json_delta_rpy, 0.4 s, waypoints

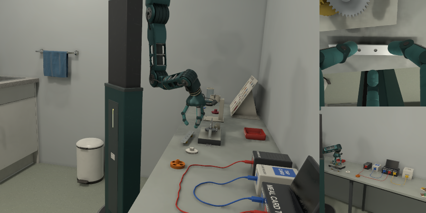R 133 -285 88, -3 2 -100, -99 -14 3, 51, tips 0 -34 153, 29 17 152, -29 17 153. Base. Camera -785 -1303 453, 56 80 -21, 83 -56 4

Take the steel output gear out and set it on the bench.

{"arm": {"position": {"x": 65.0, "y": -40.8, "z": 24.7}, "rotation": {"roll": -0.9, "pitch": -1.4, "yaw": 4.4}, "thumb": {"thumb_x": 0.0, "thumb_y": 0.1, "thumb_z": 0.0}, "index": {"index_x": -0.2, "index_y": 0.1, "index_z": 0.4}, "middle": {"middle_x": 0.6, "middle_y": 0.0, "middle_z": -0.1}}}
